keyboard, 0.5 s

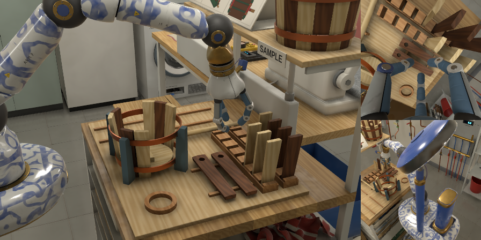R 117 497 994, 17 97 16, 41 8 -91, 34, tips 0 -25 147, 21 12 147, -21 13 146. Base. Camera 1565, -1 44 90, 100 2 0

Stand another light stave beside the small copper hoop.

> d55 f17 w3 i3 e3 l2
